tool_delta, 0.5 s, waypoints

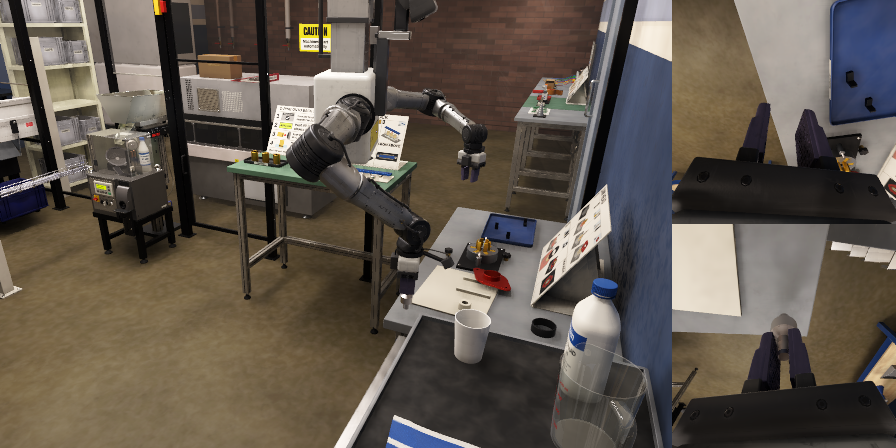R 195 658 1140, 0 100 0, -20 0 -98, 13. L 529 567 1842, 0 100 -1, 69 -1 -72, 30. Camera 746, 0 39 92, 100 -1 0

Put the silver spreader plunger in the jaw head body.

R587350429500500500487 L500500500
